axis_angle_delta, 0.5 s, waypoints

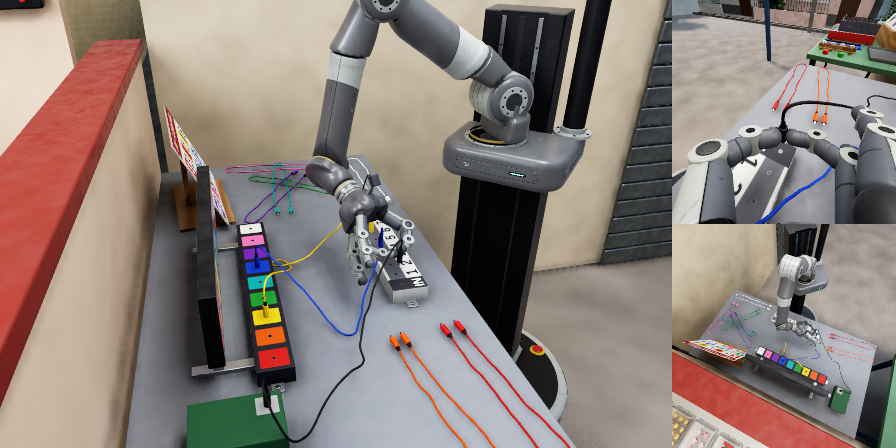R 453 -62 911, 32 86 -40, 93 -36 0, 4, tips 0 -15 159, 30 97 176, 0 12 160, -30 95 176. Base. Camera 1370 366 1535, -74 -47 -48, -53 85 -1

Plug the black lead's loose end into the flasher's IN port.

position: 0.0 0.0 -2.3; rotation: -0.85 0.39 -0.35 0.4; gripper: 0.0; thumb: 0.0 1.9 -1.4; index: 0.0 0.0 0.0; middle: 0.0 -2.8 -2.1; ring: 0.0 0.1 0.1
base: 0.0 0.0 0.0
